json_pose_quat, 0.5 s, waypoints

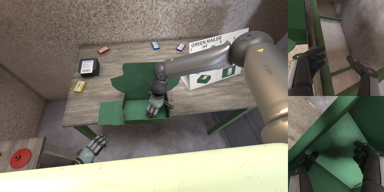R 467 -113 820, -1 0 -100, -78 63 1, 97, tips 0 -58 145, 23 56 147, 0 56 147, -23 56 147. L 316 214 737, 68 -59 -44, -32 29 -90, 57, tips 0 38 145, 23 -37 147, 0 -36 147, -23 -37 146. Base. Head -6 58. Camera 118 -6 1540, 52 -5 -85, -10 -100 0
{"right": {"position": [0.467, -0.113, 0.820], "rotation": [0.005, 0.430, -0.903, -0.002], "gripper": 0.097, "thumb": [0.000, -0.058, 0.145], "index": [0.023, 0.056, 0.147], "middle": [0.000, 0.056, 0.147], "ring": [-0.023, 0.056, 0.147]}, "left": {"position": [0.316, 0.214, 0.737], "rotation": [0.223, -0.348, 0.773, -0.482], "gripper": 0.057, "thumb": [0.000, 0.038, 0.145], "index": [0.023, -0.037, 0.147], "middle": [0.000, -0.036, 0.147], "ring": [-0.023, -0.037, 0.146]}, "base": [0.000, 0.000, 0.000], "head": [-0.100, 1.018]}

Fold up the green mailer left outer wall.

{"right": {"position": [0.466, -0.113, 0.807], "rotation": [0.003, 0.425, -0.905, 0.010], "gripper": 0.096, "index": [0.023, 0.057, 0.147], "middle": [0.000, 0.057, 0.147], "ring": [-0.023, 0.057, 0.147]}, "left": {"position": [0.320, 0.215, 0.736], "rotation": [0.223, -0.350, 0.774, -0.477], "gripper": 0.058}, "head": [-0.103, 1.018]}
